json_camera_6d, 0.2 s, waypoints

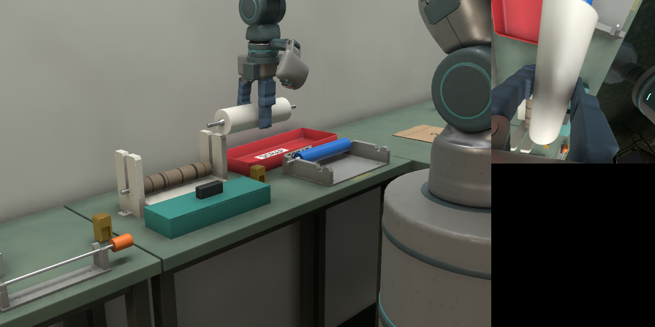R 40 -91 1291, 2 96 29, 67 20 -71, 56. Base. Camera 454, -3 -95 -30
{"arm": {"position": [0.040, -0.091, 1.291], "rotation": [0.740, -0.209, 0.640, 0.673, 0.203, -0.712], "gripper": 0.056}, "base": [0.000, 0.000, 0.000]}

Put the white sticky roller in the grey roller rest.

{"arm": {"position": [0.132, -0.083, 1.328], "rotation": [0.740, -0.216, 0.637, 0.672, 0.202, -0.713], "gripper": 0.043}, "base": [-0.001, 0.000, 0.000]}
